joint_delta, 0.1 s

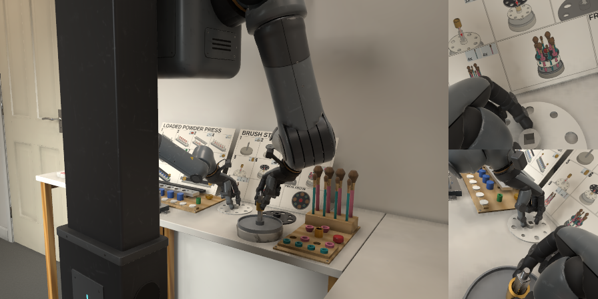R joints 2 19 -36 97 44 -57 -12, 411 -15 897, -30 22 -93, 67 74 -4, 9, tips 17 29 123, 25 64 125, 6 45 63, -14 43 57. L joints 12 32 -52 69 -6 -24 91, 540 188 820, 6 -34 -94, -96 -27 4, 13, tips 17 -26 124, 25 -68 125, 6 -44 74, -13 -40 66. Torso joints 886. Base. Camera -528 -605 1250, 77 61 -17, 62 -78 1

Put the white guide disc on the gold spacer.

R504484499448507529467491t503511497i499489497m500500500r500500500 L500498501496498503500496t500495500i500499500m500500500r500500499 B500500500
